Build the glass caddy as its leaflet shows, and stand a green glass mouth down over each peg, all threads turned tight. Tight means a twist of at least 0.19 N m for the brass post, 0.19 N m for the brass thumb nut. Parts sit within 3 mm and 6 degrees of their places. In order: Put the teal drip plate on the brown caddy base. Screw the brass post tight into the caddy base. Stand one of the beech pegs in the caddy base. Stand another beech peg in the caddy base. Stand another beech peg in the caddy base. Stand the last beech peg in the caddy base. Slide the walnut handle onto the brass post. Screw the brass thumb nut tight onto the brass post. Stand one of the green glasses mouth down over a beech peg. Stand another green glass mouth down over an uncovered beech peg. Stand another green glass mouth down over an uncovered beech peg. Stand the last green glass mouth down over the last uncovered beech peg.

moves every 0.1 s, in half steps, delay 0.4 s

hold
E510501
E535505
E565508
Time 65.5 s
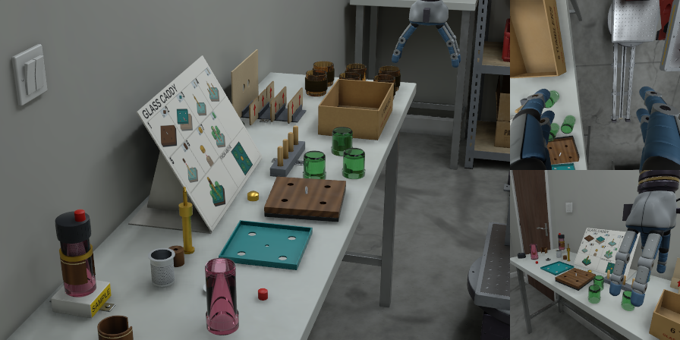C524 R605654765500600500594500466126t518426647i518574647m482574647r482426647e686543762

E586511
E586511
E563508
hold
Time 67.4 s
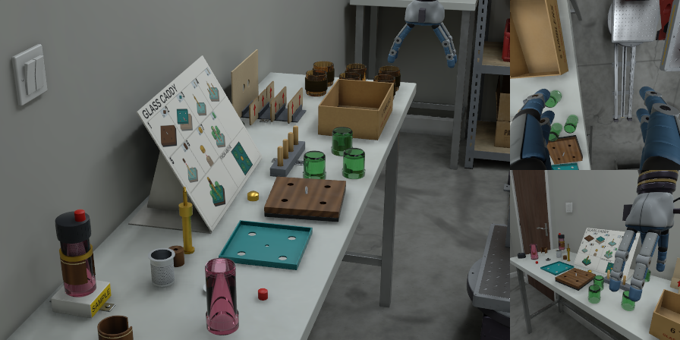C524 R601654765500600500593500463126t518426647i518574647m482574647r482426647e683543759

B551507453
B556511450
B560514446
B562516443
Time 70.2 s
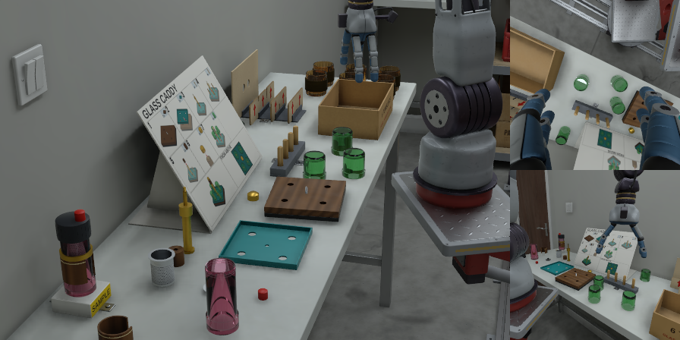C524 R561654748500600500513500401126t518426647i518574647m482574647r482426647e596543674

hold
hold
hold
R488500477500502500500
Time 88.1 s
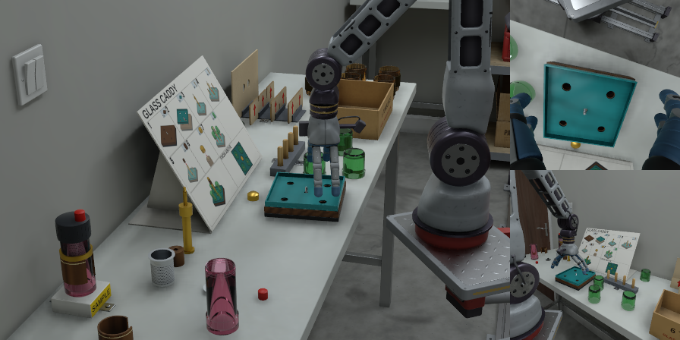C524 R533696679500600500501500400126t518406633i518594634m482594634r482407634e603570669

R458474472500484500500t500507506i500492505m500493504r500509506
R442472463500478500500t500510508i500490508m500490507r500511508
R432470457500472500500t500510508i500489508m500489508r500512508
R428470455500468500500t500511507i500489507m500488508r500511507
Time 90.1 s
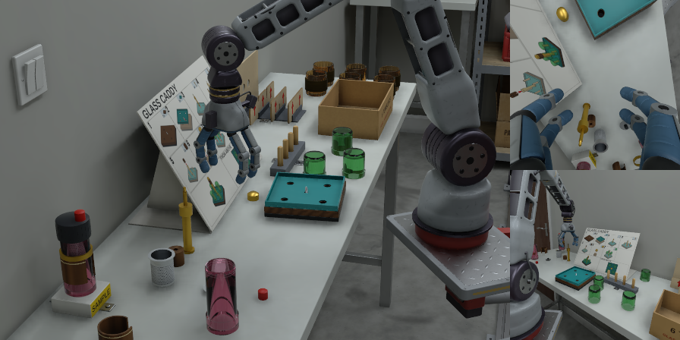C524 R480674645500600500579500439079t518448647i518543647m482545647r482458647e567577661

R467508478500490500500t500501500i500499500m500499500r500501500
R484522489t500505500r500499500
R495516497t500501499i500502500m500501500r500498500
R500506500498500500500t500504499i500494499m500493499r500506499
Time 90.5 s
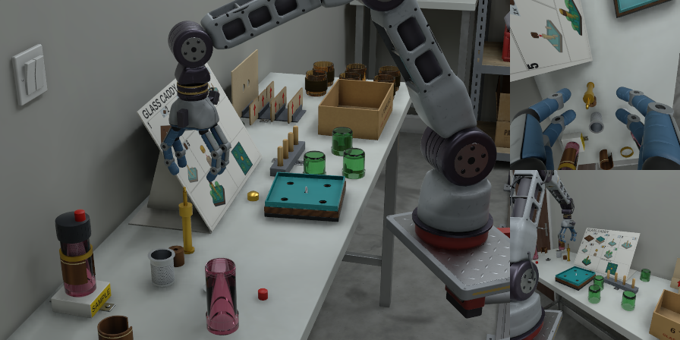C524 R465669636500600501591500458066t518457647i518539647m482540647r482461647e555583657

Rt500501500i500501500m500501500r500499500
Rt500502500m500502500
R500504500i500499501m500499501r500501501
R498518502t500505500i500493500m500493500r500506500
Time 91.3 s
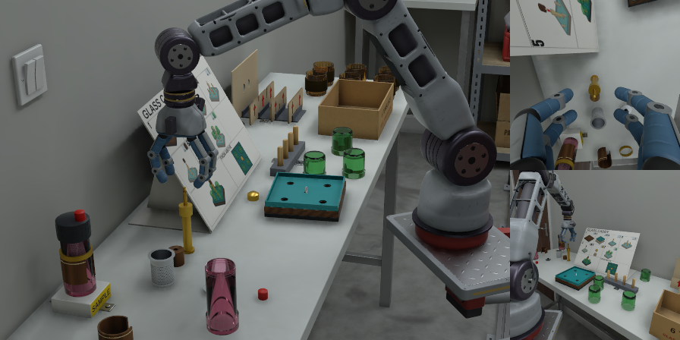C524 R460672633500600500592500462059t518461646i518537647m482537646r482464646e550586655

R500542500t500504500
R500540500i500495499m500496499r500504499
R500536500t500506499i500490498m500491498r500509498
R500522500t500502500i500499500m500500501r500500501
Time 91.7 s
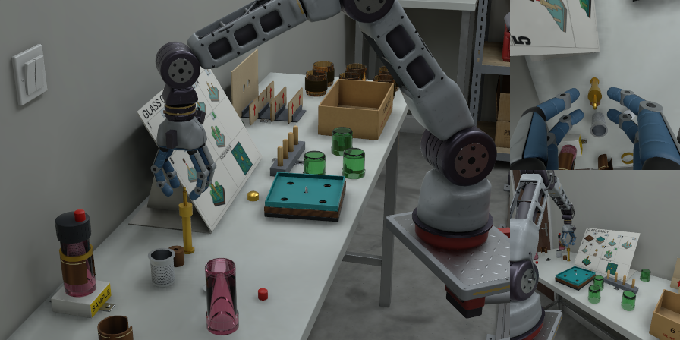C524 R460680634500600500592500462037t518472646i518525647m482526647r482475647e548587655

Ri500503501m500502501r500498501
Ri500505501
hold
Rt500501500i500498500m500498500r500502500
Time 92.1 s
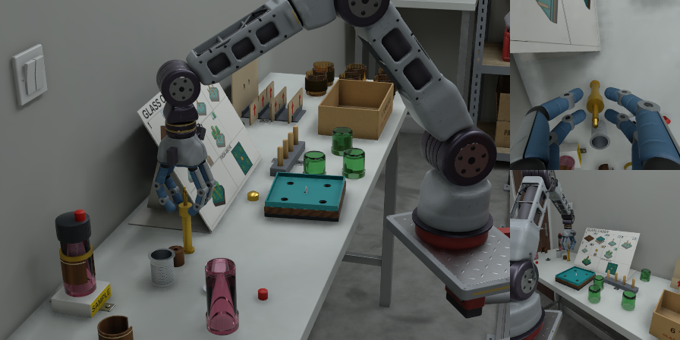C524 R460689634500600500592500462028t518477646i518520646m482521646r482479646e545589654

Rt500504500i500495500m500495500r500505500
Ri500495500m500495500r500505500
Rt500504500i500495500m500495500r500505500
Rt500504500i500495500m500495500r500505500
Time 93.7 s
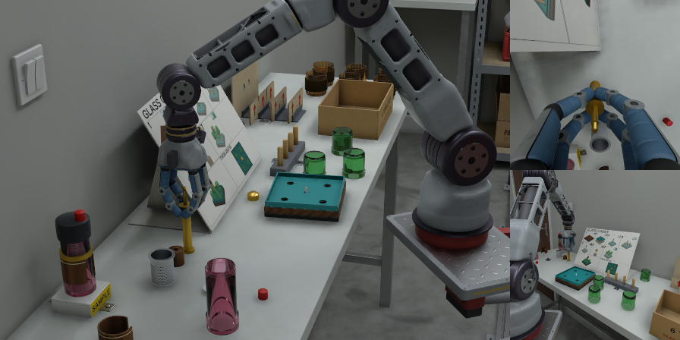C524 R460689634500600500592500462000t519492648i518507648m482508648r482492648e545589654

R509484506t500509496
R522472516
R546468536m500486493
R568468556t499510495i500485492m500485492r500515492
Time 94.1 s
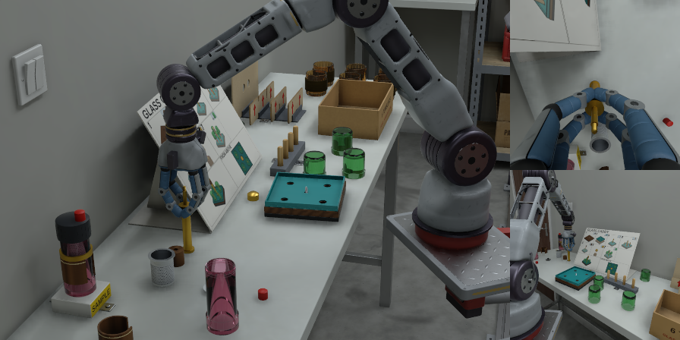C524 R460690634500600500592500462000t519494646i518505646m482505646r482495646e545589654

R581470567t499511494i500483491m500483491r500517491
R585474569t500513494i500481490m500481490r500519490
R585476569i500480490m500480490r500520490
R587478568
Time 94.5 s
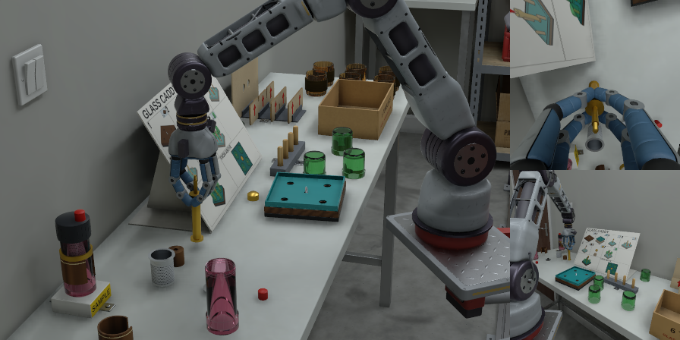C524 R467684639500600500592500462000t519494646i518505646m482506646r482494646e551585656

R585478567
R585476567t499513493i500480489
R585478569r500520489
R585478569
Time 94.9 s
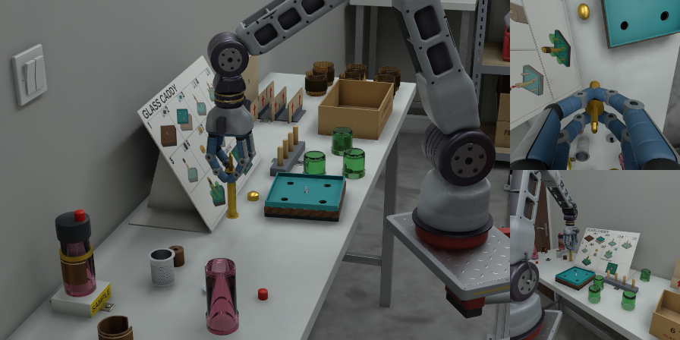C524 R486679654500600499592500462000t519494646i518505646m482505646r482494646e569576664

R585482569
R583484567
R573492559
R561504549
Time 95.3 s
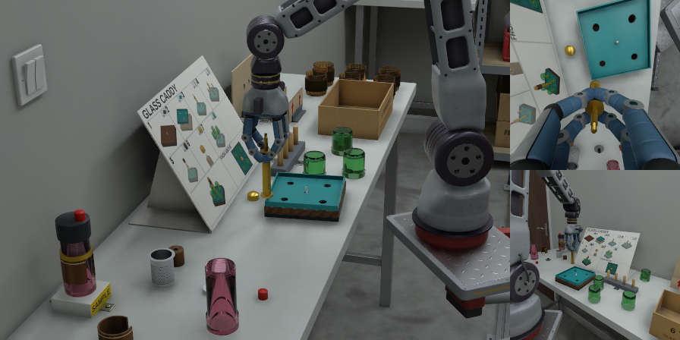C524 R504674668500600499592500462000t519496645i518502645m482505646r482494646e588571668

R539520531
R517530515
R505522505
hold
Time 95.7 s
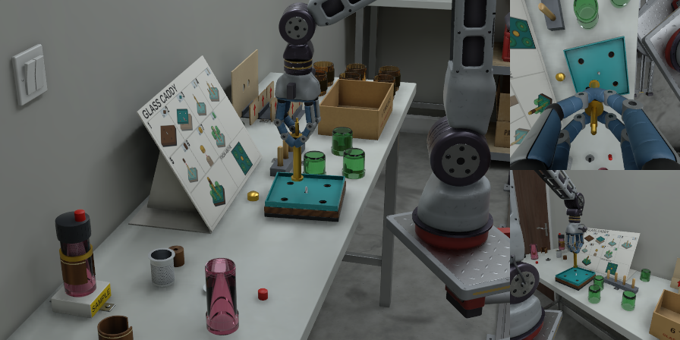C524 R521672681500600499592500462000t519496645i518502645m482505646r482494646e605570669

hold
hold
hold
R498500498
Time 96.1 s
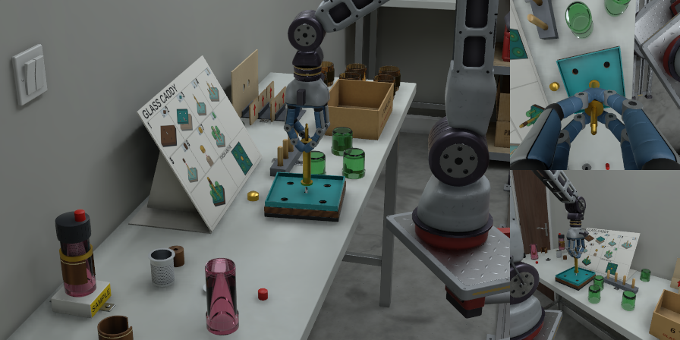C524 R525677685500600500593500462000t519496645i518502645m482505646r482494646e607570668

R500504498
R499506496
R500508498
R500508498
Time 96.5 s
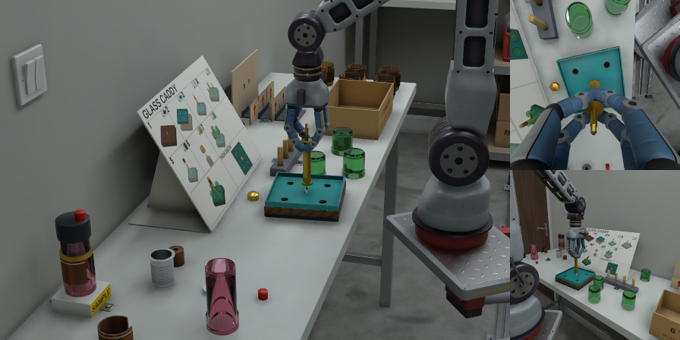C524 R525677685500600500592500462000t519496645i518502645m482505646r482494646e607570668

R500508500
R500508500
R500510502
R500508502
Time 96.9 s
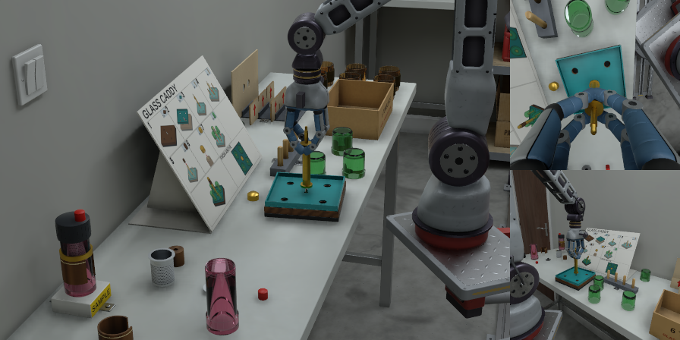C524 R525678684500600500593500462000t519496645i518502645m482505646r482494646e606570668

R498508502
R498508502
R500498500
R500496498r500517491
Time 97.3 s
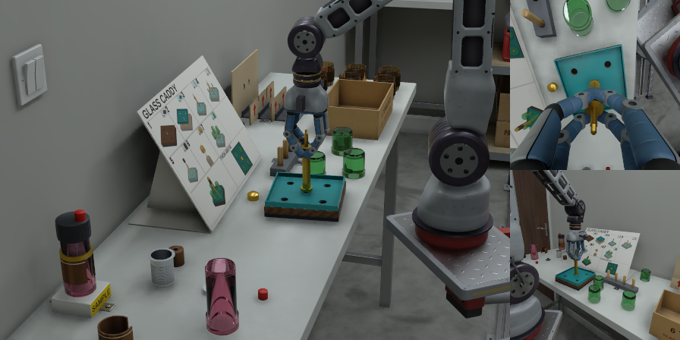C524 R525681684500600500592500462000t519496645i518502645m482505646r482494646e605570669

R500498498
hold
hold
hold
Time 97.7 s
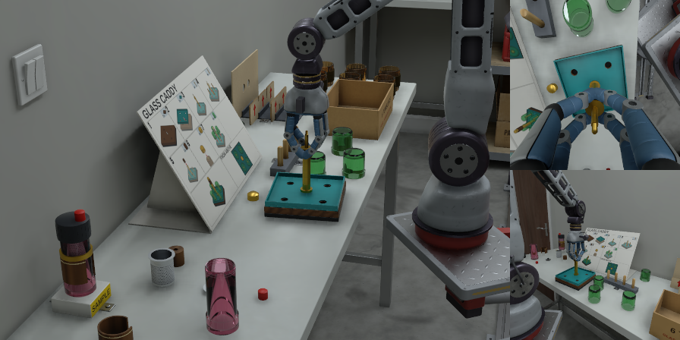C524 R525681684500600500592500462000t519496645i518502645m482503646r482497645e605570669

R500498498500506502500
R500498498500518502500
R498498500500534500500
R498498500500552500500
R498498500500578500500
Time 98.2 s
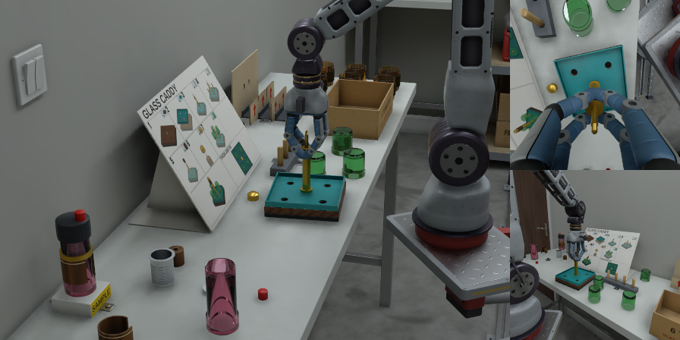C524 R525681684500600500592500462000t519496645i518502645m482503646r482497645e605570669

R498498500500598500500
R498498500500606500500
R500498500500608500500
R500498500500610500500
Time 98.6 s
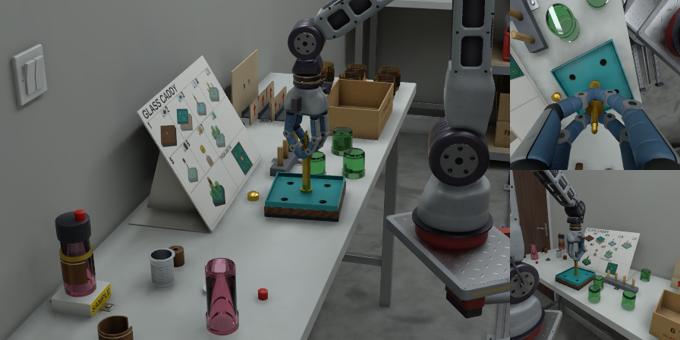C524 R525681684500600500577500436000t519496645i518502645m482503646r482497645e605570669

R500498500500610500500
R500498500500608500500
R500498500500608500500
R500498500500610500500
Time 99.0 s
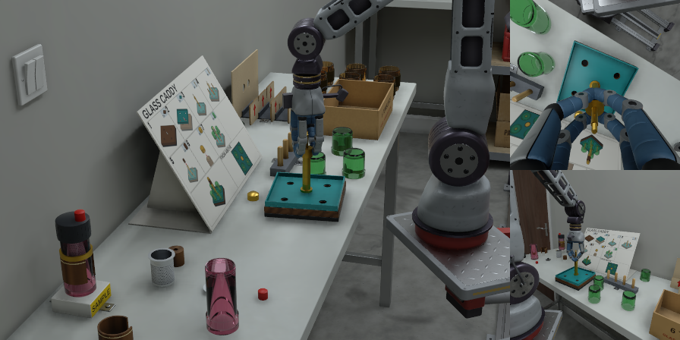C524 R524681684500600500509500400000t519496645i518502645m482503646r482497645e605570669

R500498500500610500500
R500498500498608500500
R500498500498608500500
R500498500500608500500
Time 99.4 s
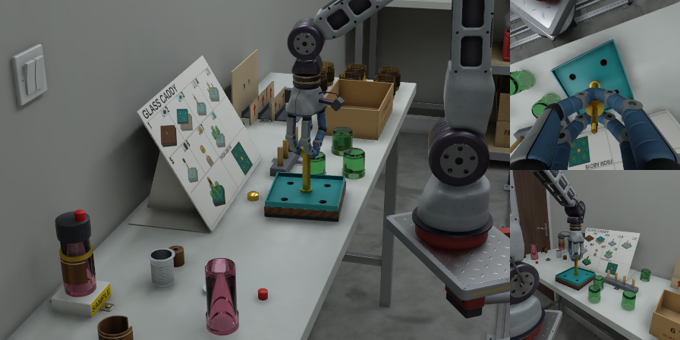C524 R524681684500600500435500424000t519496645i518502645m482503646r482497645e605570669

R500498500500608500500
R500498500500610500500
R500498500500610500500
R500498500500608500500
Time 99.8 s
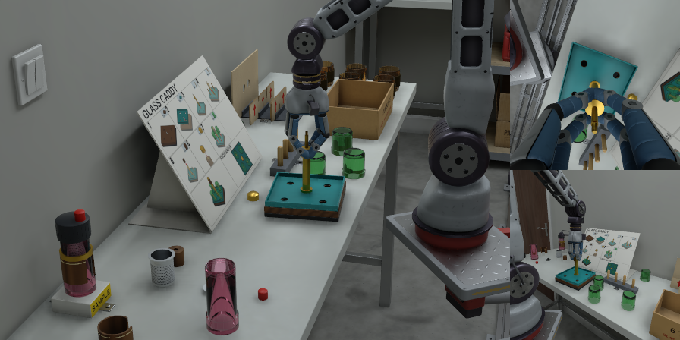C524 R524681685500600500400500494000t519496645i518502645m482503646r482497645e605570669

R500498500500608500500
R500498498500610500500
R500498498500610500500
R500498500500608500500
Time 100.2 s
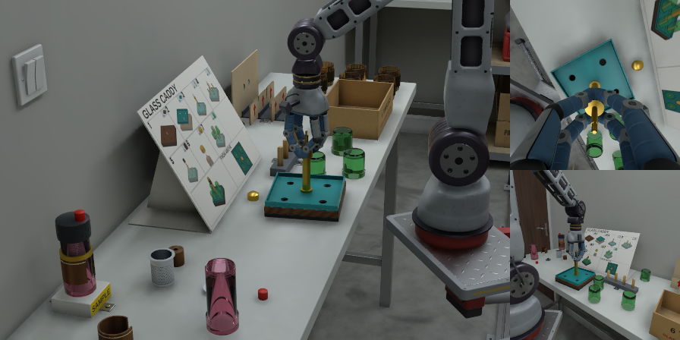C524 R524681685500600500427500568000t519496645i518502645m482503646r482497645e605570669

R500500500500608500500
R500500500500610500500
R500498498500610500500
R500498498500608500500
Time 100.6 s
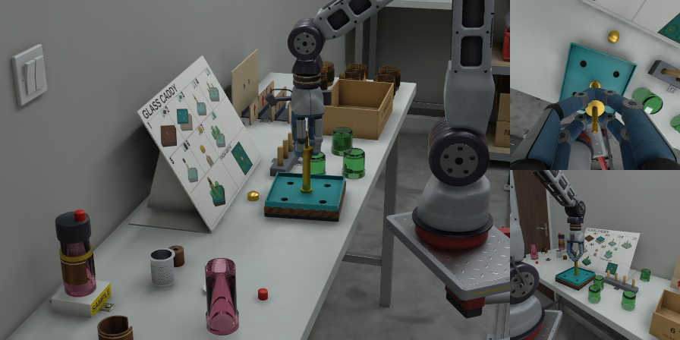C524 R524681685500600500498500600000t519496645i518502645m482504646r482497645e605570669

R500500500500608500500
R500500500500610500500
R498498500500602500500
R498498500500564500500
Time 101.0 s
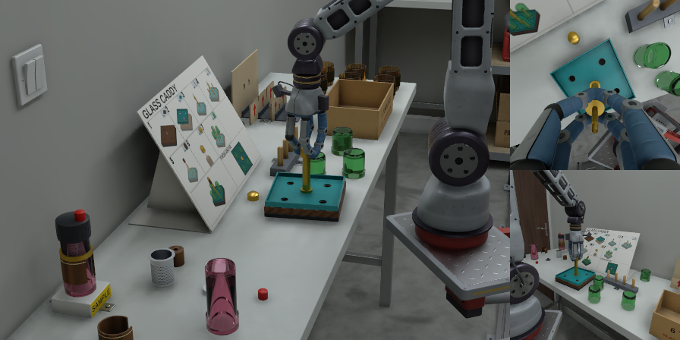C524 R524681684500600500570500571000t519496645i518502645m482504646r482497645e605570669

R500498500500524500500
hold
hold
R500500500500496500500i500483491
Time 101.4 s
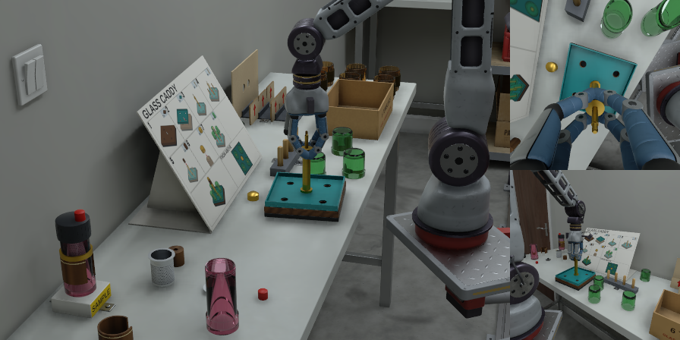C524 R524681685500600500600500505000t519496645i518502645m482504646r482498645e605570669

R500500500500490500500t500506497i500490494m500488493r500510494
R500500500500482500500t500496500i500503499m500501498r500497499
R500500500500474500500t499490501i500511501m500510500r500489501
R498500500500458500500t499489502i500512502m500513502r500487502
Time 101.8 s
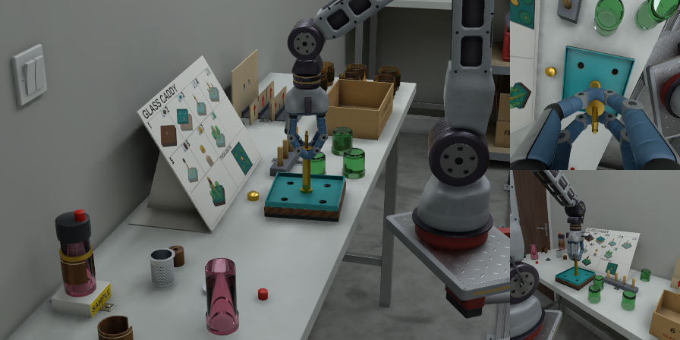C524 R524681685500600500600500500000t519496645i518502645m482504646r482498645e605570669

R500498500500440500500t499490502i500512502m500514502r500487502
R500500500500418500500t500496501i500509501m500510501r500493501
R500500500500402500500t500499500i500503500m500503500r500498500
R500500500500394500500t500501500i500499500m500498500r500501500
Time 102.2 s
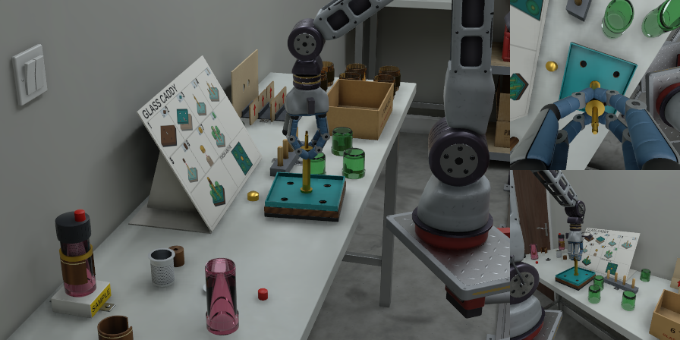C524 R524681684500600500599500516001t519490645i518507645m482507645r482492645e604570669

R500500500500394500500
R500500500500394500500
R500500500500394500500r500501500
R500500500500394500500
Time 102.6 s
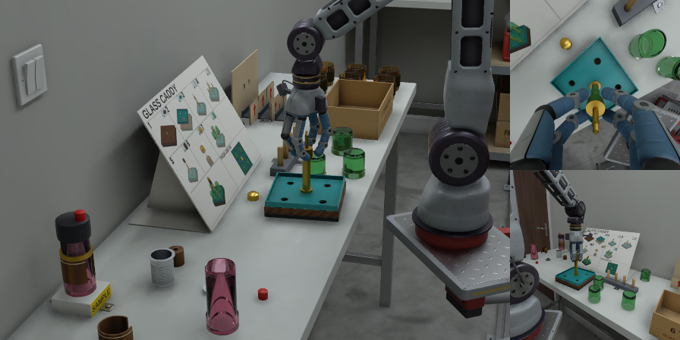C524 R524681685500600500570500571017t518484647i518517647m482518647r482483647e604570669

R500500500500392500500
R500500500500392500500
R500500500500394500500
R500500500500394500500
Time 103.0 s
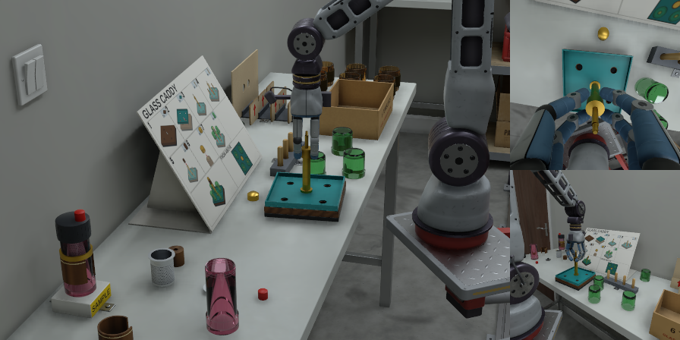C524 R524681684500600500499500600014t518485647i518515647m482515647r482485647e604570669

R500500500500394500500
R500500500500394500500
R500500500500394500500
R500500500500392500500
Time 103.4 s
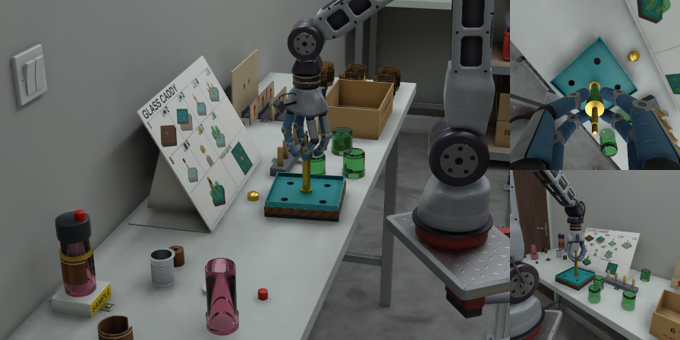C524 R524681684500600500428500570014t518485647i518515647m482515647r482485647e605570669

R500500500500392500500
R500500500500394500500
R500500500500394500500
R500500500500394500500
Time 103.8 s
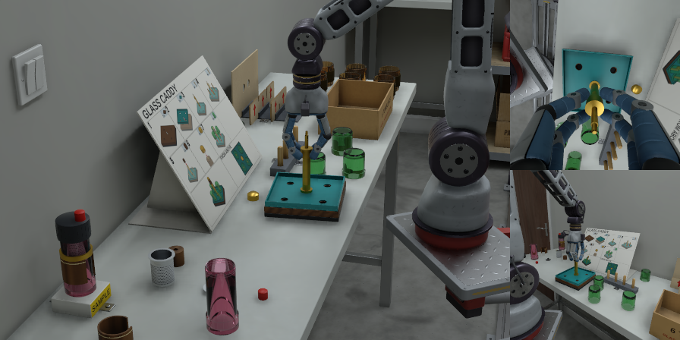C524 R524681684500600500400500499014t518485647i518515647m482515647r482485647e605570669

R500500500500394500500
R500500500500392500500
R500500500500392500500
R500500500502394500500
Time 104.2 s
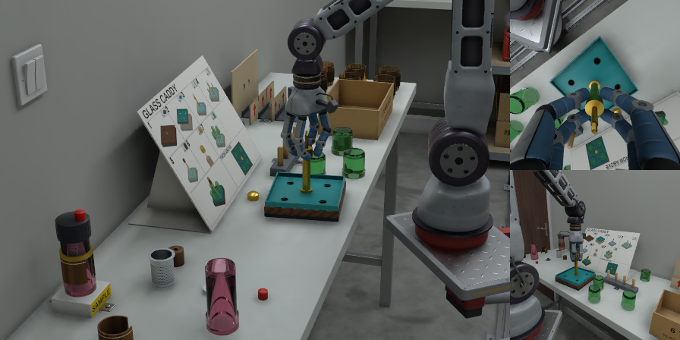C524 R524681684500600500430500428014t518485647i518515647m482515647r482485647e605570669

R500500500502394500500
R500500500500394500500
R500500500500394500500
R500500500500392500500
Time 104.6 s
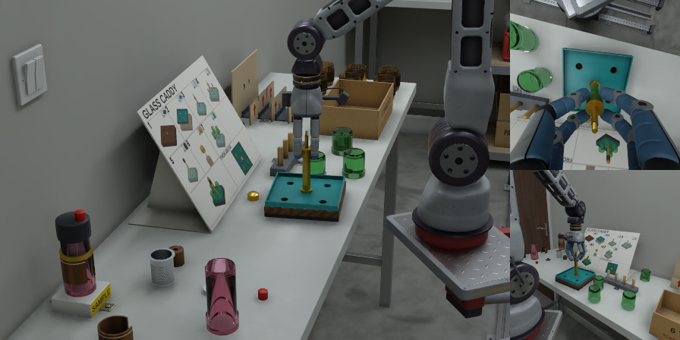C524 R524681684500600500502500400014t518485647i518515647m482515647r482485647e604570669

R500500500500400500500
R500500500500438500500
R500500500500476500500
hold
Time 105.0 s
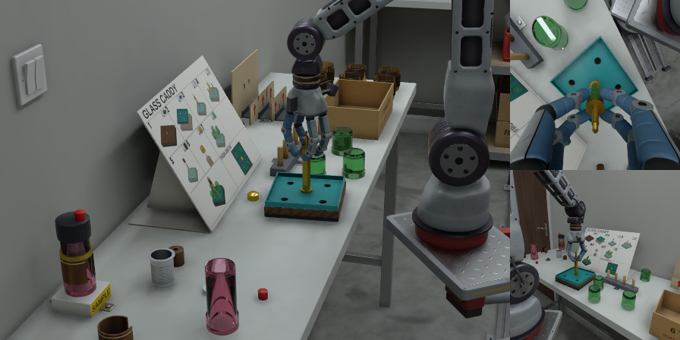C524 R524681684500600500572500431014t518485647i518515647m482515647r482485647e604570669

hold
R500500500500504500500t500502500i500498500m500498500r500502500
R500500500500506500500t500505500i500495500m500495500r500505500
R500500500500506500500t500505500i500495500m500495500
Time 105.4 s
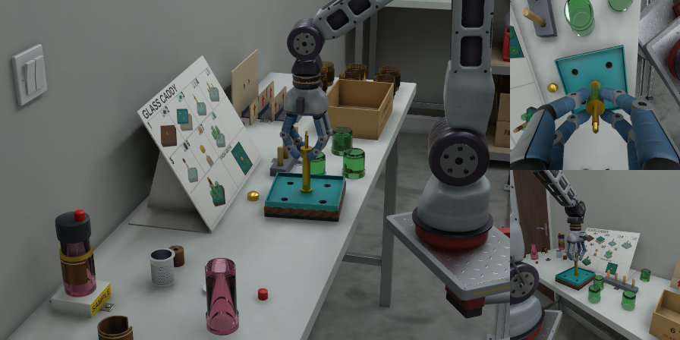C524 R524681684500600500593500463014t518485647i518515647m482515647r482485647e604570669

R500500500500510500500t500505500i500495500m500495500r500505500
R500500500500516500500t500505500i500494500m500495500r500505500
R500500500500524500500t500501500i500499500m500495500r500505500
R500500500500540500500t500501499i500498499m500497499
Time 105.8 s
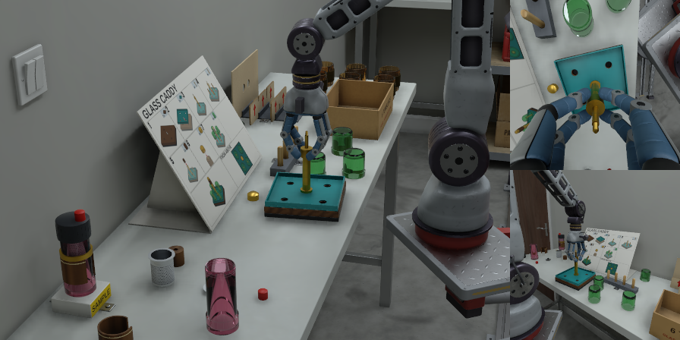C524 R524681684500600500592500461008t518488647i518512647m482512647r482488647e604570669

R500500500500558500500t500507497i500490496m500491496r500508496
R500500500500580500500t500512495i500484493m500486493r500513493
R500500500500598500500m500486493r500513493
R500498500500606500500
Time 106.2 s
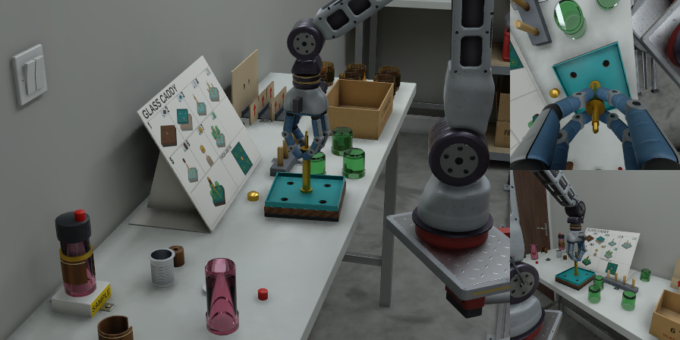C524 R524681685500600500585500448002t518491647i518509647m482508647r482492647e604570669

R500498500500606500500t500510496i500486493m500485493r500513494
R500498500500606500500t500511495i500484492m500484492r500514493
R500498500500608500500t500510495i500486493m500486493r500513494
R500498500500608500500
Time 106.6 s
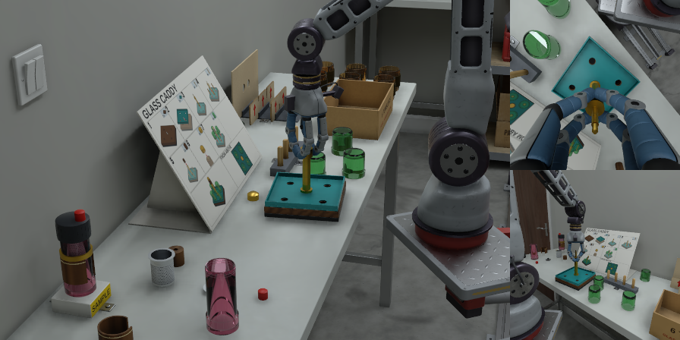C524 R524681685500600500539500408000t519494646i518506646m482507646r482495646e604570669

R500498500500606500500t499511495i500484492m500484492r500515493
R500498500500606500500t499512494i500482491m500482491r500516491
R500498500500608500500t499509496i500487494m500486494r500512494
R500498500500608500500i500486493m500485493
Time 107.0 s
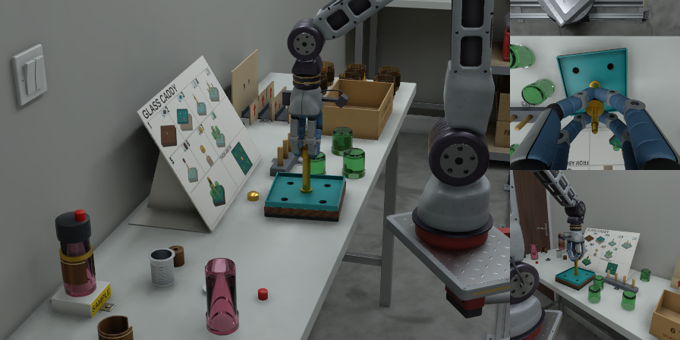C524 R524681685500600500462500408000t519495646i518506646m482506646r482495646e604570669

R500498500500606500500t500511495i500484492m500483492r500515493
R500500500500606500500t500510495i500486493m500485493r500513494
R500500500500608500500i500487494m500486494r500512494
R500498500500608500500i500486493m500485493r500513493
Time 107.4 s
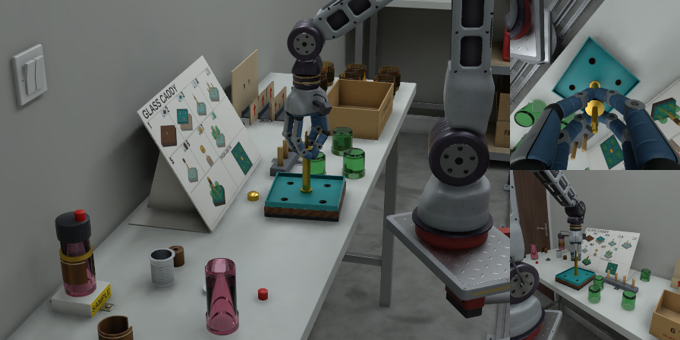C524 R524681685500600500407500462000t519494646i518505646m482506646r482495646e604570669

R500498500500606500500t500511495i500484492m500483492r500515492
R500500500500606500500t499510495i500486493m500485493r500513493
R500500500500608500500t499509496i500487494m500486494r500512494
R500498498500608500500t499510495i500486493m500485493r500513493
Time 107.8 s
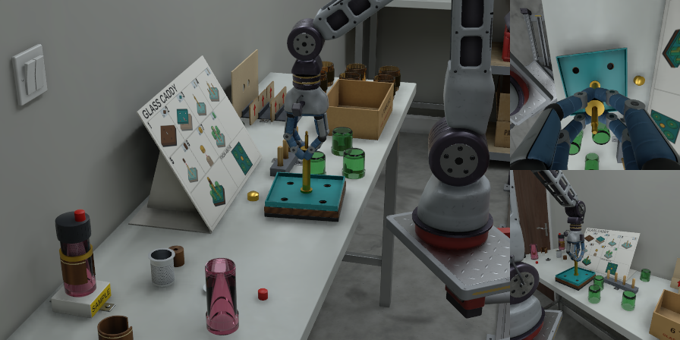C524 R524681685500600500408500539000t519494646i518505646m482506646r482495646e604570669

R500498498500606500500t500511494i500484492m500483491r500515492
R500500500500606500500t500513494i500482491m500481490r500517491
R500500500500608500500t500513493i500481490r500518490
R500498500500608500500m500481490
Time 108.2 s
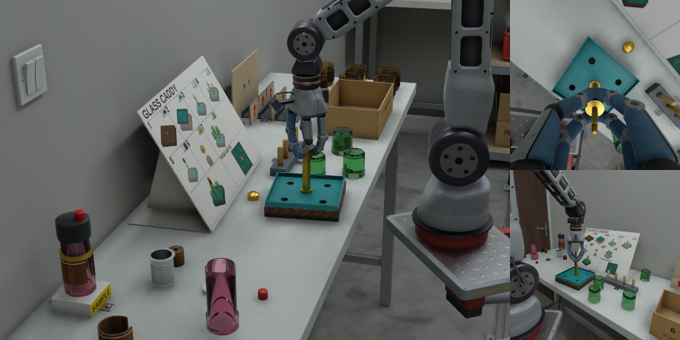C524 R524681685500600500463500593000t519494646i518505646m482506647r482495646e604570669

R500498500500606500500
R500498500500606500500t500511495i500484492m500483492r500515493
R498498500500608500500t499509496i500487494m500486493r500512494
R498500500500608500500t499510496i500486493m500485493r500513494
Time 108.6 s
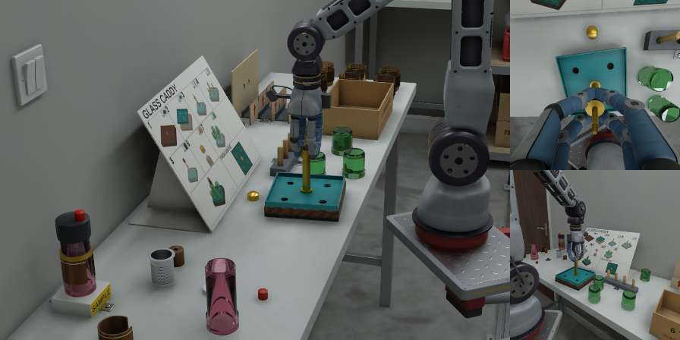C524 R524681685500600500540500592000t519495646i518505646m482506646r482495646e604570669

R500500500500600500500t499511495i500484492m500483492r500515492
R500498500500562500500t500513494i500482491m500481491r500517491
R500498500500524500500t500512494i500484491m500483491r500515492
Rt500510495i500486493m500486493r500512494
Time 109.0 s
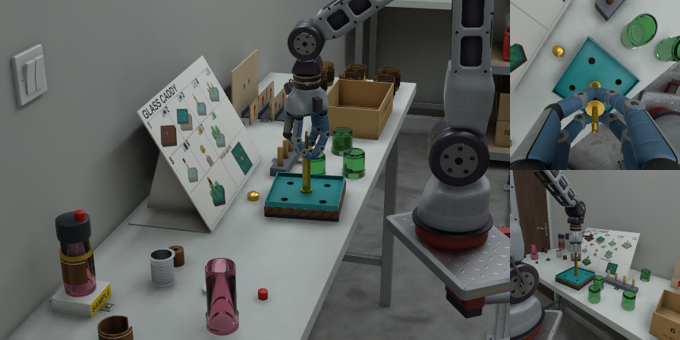C524 R524681685500600500593500537000t519494646i518506646m482506646r482495646e604570669

hold
hold
hold
hold
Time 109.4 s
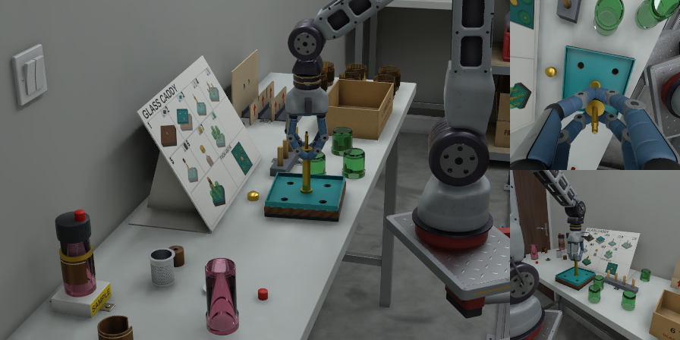C524 R524681685500600500600500499000t519495646i518506646m482506646r482495646e605570669

R498498500
hold
Rr500513494
Rt499511495i500484492m500484492r500515493
Rt499512494i500482491m500482491r500516492
R500498500500498500500t500510495i500485492m500484492r500514493
R500498500500494500500t500502497i500494496m500494496r500505496
R500498500500486500500t500493500i500505500m500505500r500494500
R500498500500478500500t499491500i500509500m500509500r500490500
R500498500500466500500i500509501r500491501
R500500500500450500500t500496501i500508501m500506501r500493501
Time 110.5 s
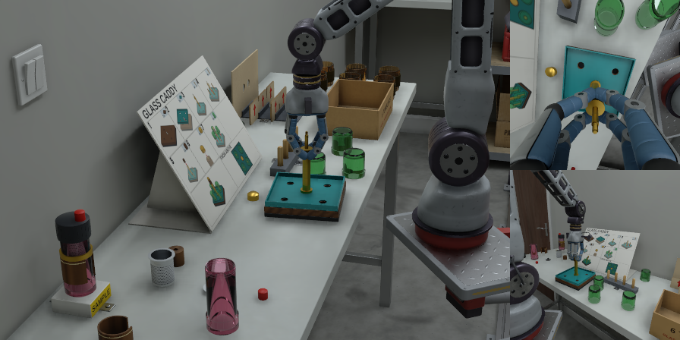C524 R524681685500600500600500500000t519495646i518506646m482506646r482495646e605570669

R500500500500430500500i500503500m500502500r500497500
R500500500500410500500r500499500
R500500500500398500500i500499500
R500500500500394500500
